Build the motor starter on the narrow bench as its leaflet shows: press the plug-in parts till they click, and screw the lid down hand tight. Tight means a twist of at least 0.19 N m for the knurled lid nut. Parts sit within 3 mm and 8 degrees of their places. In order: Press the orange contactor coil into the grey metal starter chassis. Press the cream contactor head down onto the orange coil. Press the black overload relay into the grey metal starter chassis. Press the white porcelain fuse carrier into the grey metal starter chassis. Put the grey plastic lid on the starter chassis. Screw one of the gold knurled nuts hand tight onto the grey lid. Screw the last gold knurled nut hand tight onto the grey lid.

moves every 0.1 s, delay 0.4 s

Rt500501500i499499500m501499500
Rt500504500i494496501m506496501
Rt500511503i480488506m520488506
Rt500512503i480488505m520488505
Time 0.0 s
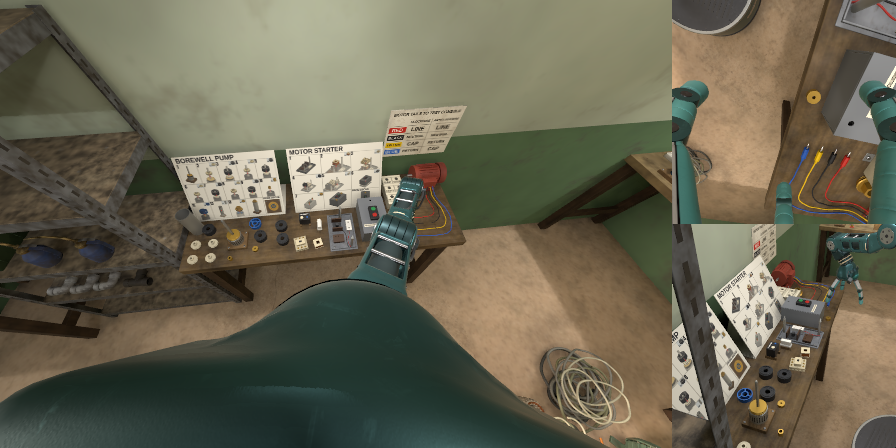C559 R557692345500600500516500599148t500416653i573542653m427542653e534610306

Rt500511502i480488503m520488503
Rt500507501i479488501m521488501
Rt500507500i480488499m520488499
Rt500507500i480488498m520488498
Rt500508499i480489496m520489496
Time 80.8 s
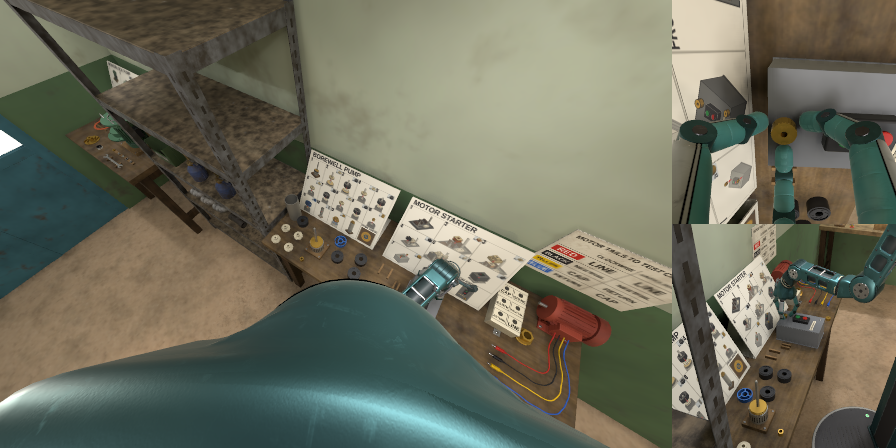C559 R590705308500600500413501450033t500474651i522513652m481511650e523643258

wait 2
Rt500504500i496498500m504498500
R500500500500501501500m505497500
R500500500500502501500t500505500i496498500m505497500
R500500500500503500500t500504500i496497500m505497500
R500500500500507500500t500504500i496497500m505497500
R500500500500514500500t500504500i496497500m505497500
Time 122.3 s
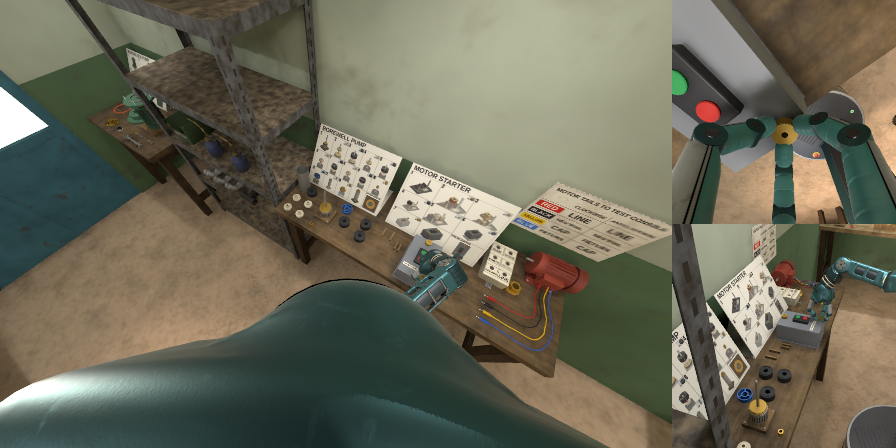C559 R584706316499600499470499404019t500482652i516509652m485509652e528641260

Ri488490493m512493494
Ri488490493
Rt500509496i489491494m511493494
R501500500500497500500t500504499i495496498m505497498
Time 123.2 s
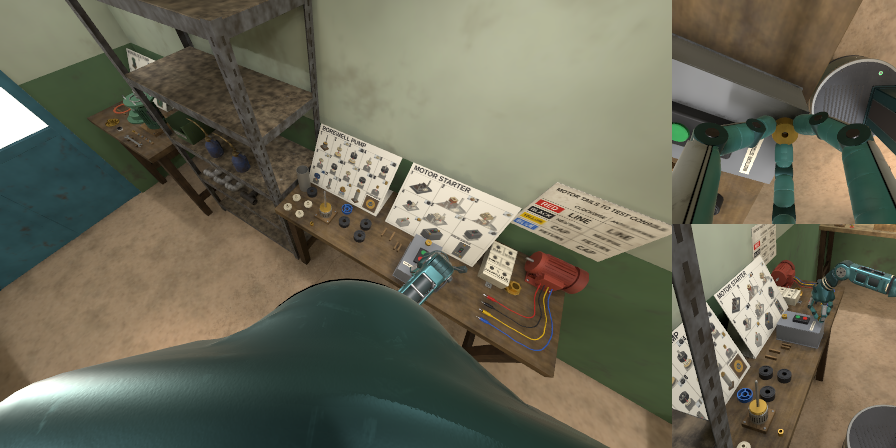C559 R584706316500600500435500424020t500482651i517510652m485509652e523643259

R501500500500443500500t500498499m498501499
R500499500500441500500t500499500i502501500m498501500
R500499500499440500500t500499500m498501500
R500500500498440500500
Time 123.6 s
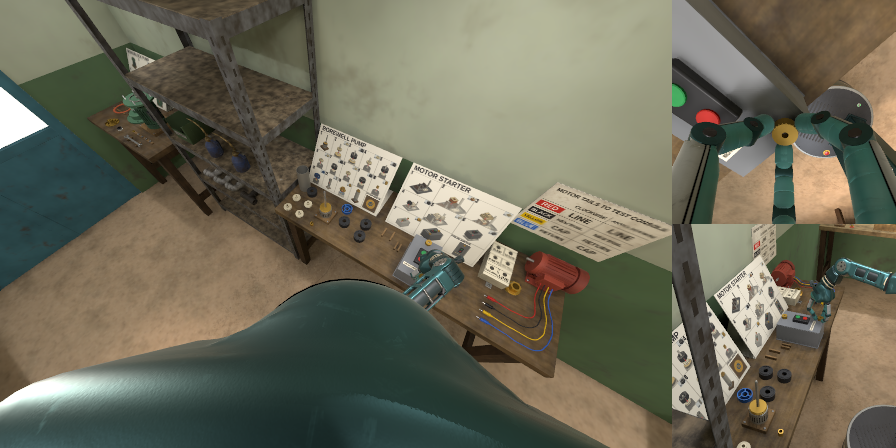C559 R584706316500600499478499403025t500480652i518511653m482510653e528641260

R500499500498441499500t500499501
R499499500498441499500t500499501
R499499500498441498500
R499499500499441498500t500499500
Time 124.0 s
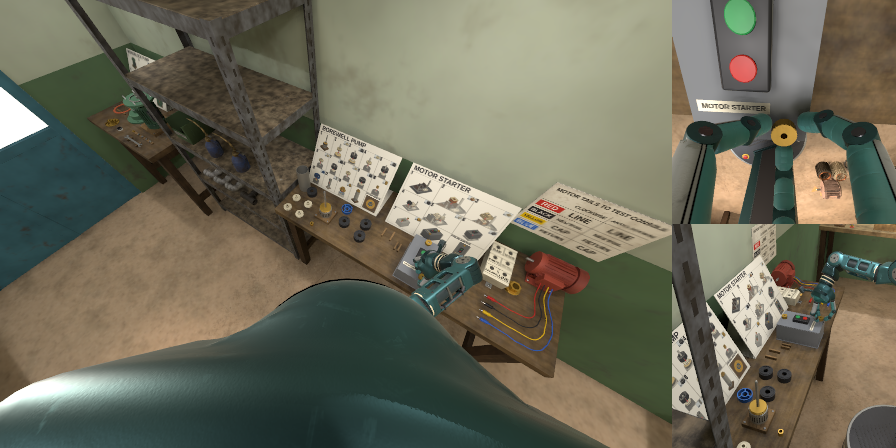C559 R584706316502600499560498420029t500478652i521512653m480511652e540635266

R499499499500441498500
R500499499500441499500
R500499499499441500500
R500499500498441500500
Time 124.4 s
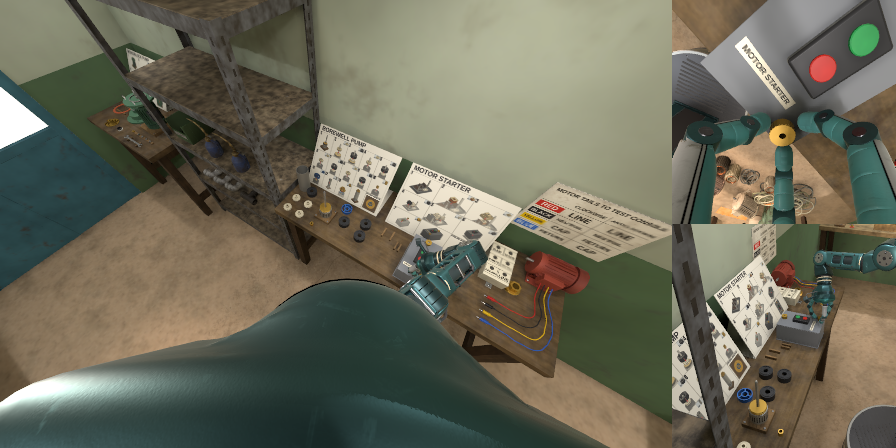C559 R584706316505600500600495496031t500476653i521512653m479512652e549625277

R500500501498441500500
R500501501498440500500
R500501501498441499500
R500501500497441498500
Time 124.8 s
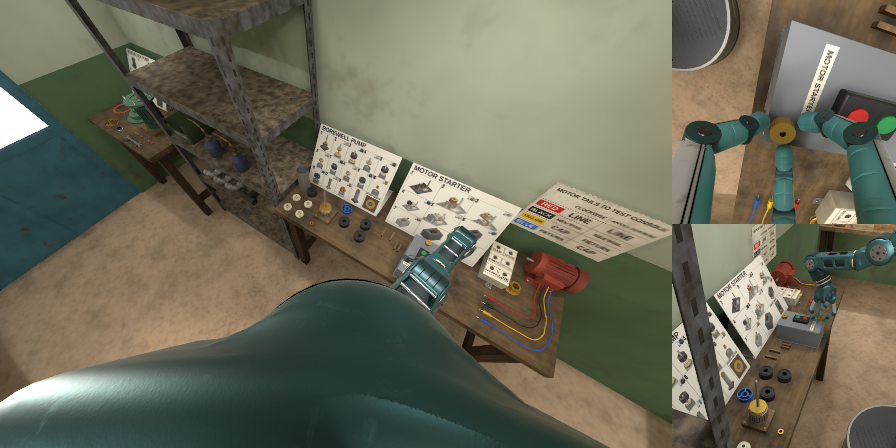C559 R584705316504600505567493574032t500476652i521512653m479512652e549621284

R500501500497441498500
R499500500498441498500
R499500500500441498500
R500501500500441499500
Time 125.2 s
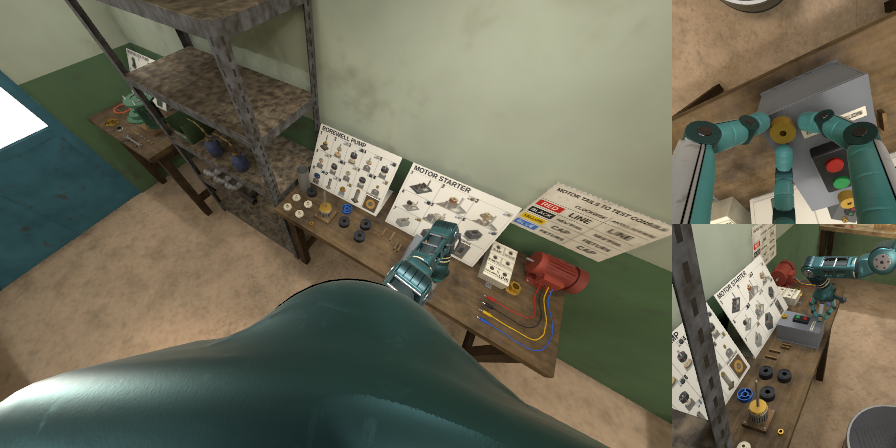C559 R584705316499600504485496599032t500476652i521512653m479512652e541627284

R500501500501442500500
R500500500501445500500
R500500500501448499500
R500500500502456499500
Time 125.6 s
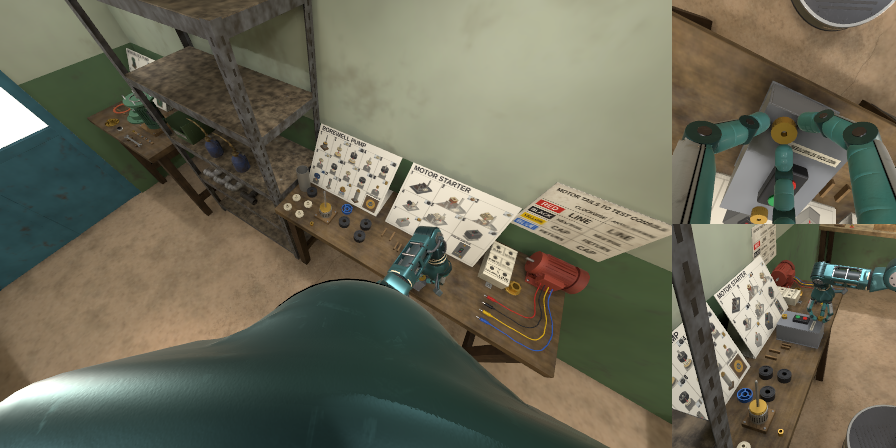C559 R584705316499600500414499551032t500476652i521512653m479512652e529637274

R500499500502466500500
R501499500501480500500
hold
R500501500
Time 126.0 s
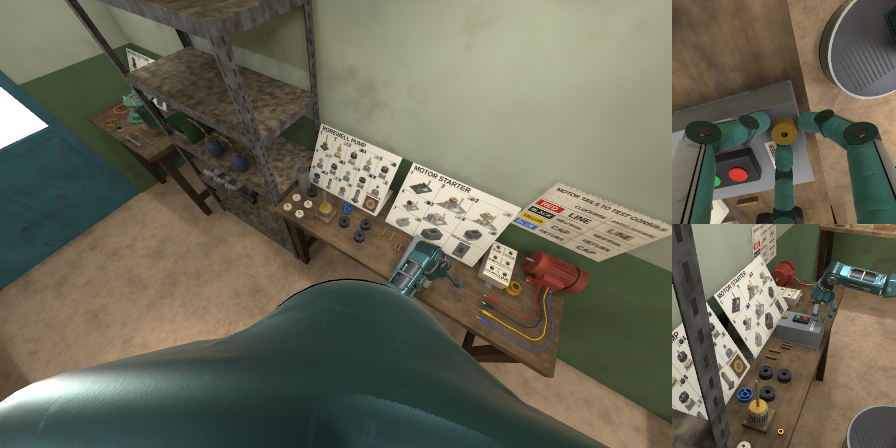C559 R584706316499600498402499480032t500476652i521512653m479512652e523642263

hold
R500500500500500500500
hold
Rt500505500i495497500m504498500
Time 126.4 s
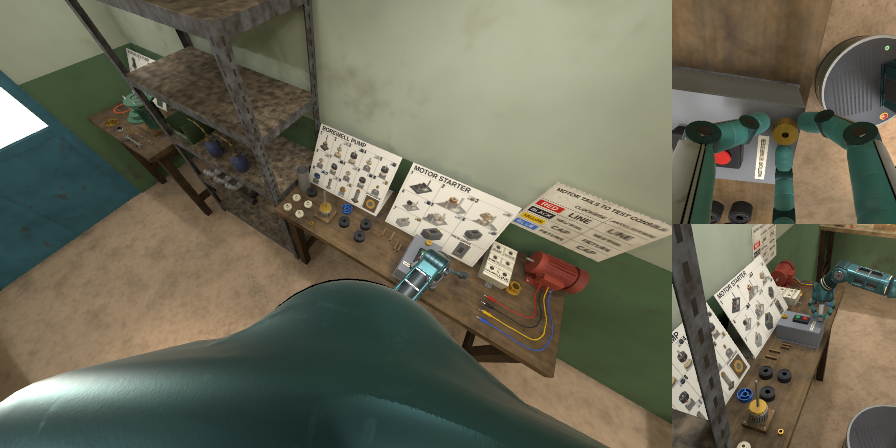C559 R584705316500600500419500442032t500476652i521512653m479512652e523643260

R499500499500501500500
R499500499500502500500t500505500m504498500
R499500500500503500500t500505500i495497500m504498500
R500500500500505500500t500503500i499500500m501500500
R500500500500509500500t500504498i494497497m505497497
R499500500500519500500t500507496i489494494m511494495
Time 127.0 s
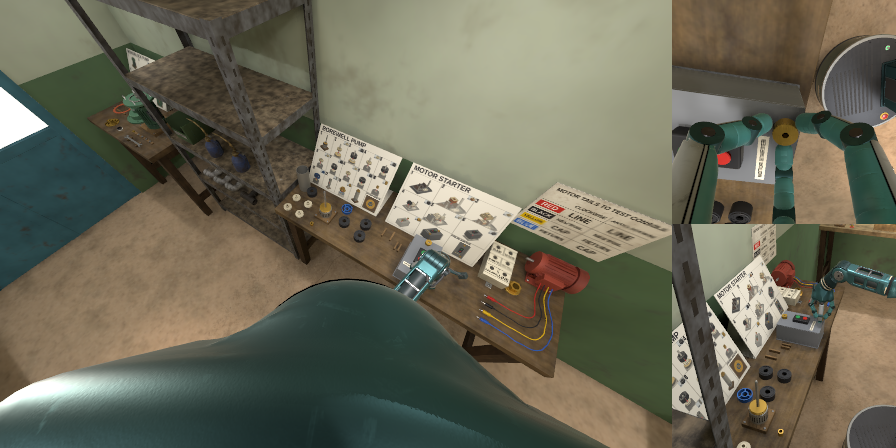C559 R584705316500600500418500442025t500479653i518510653m482511652e522643260

R499500500500534500500t500511494i485491491m514492492
R499500500500546500500i486492492
R499500500500553500500m513493493
R500500500499557500500
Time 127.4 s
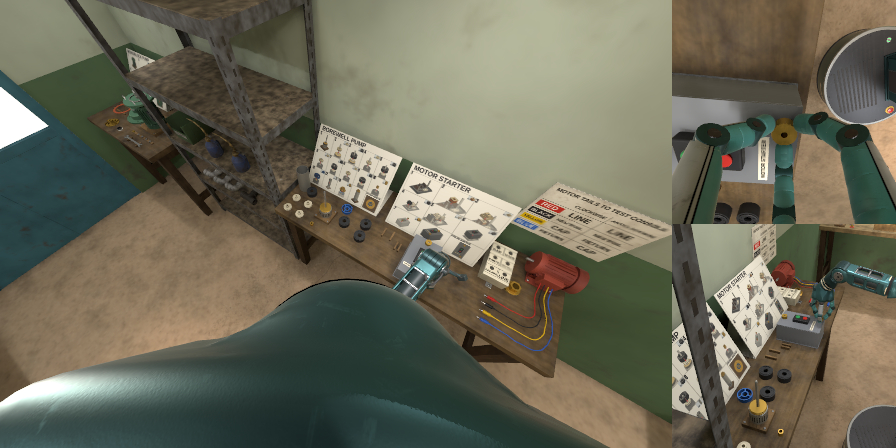C559 R584705316500600500415500447022t500481653i517510653m483510653e522643260

R500499500499559501500
R500499501500560501500
R500499501501559501500
R500499500502559501500
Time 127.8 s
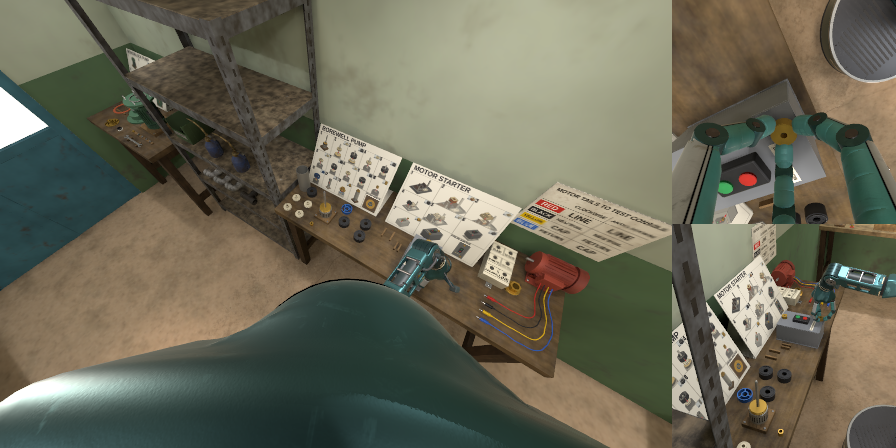C559 R584706315500600501400500509020t500482652i515509652m484509652e524641266

R500499500502559501500
R500498500502559501500
R500498500502559501500
R500498501502559500500
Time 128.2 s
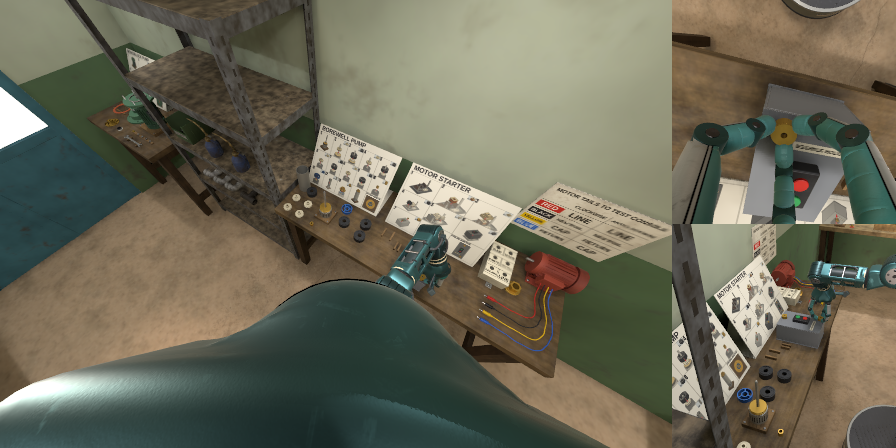C559 R584706315499600502444498583020t500482652i515509652m484509652e534633279

R500498501501558500500
R500498501501559500500
R500499501500559500500
R501499500500559501500
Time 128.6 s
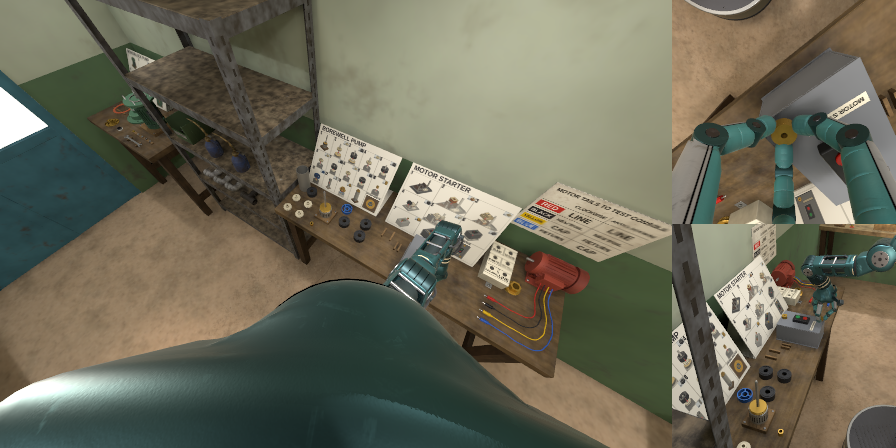C559 R584706315502600504528495596020t500482652i516509652m484509652e545623285

R501499500500559502500
R501499500501559502500
R501500500502559502500
R501500499502558501500
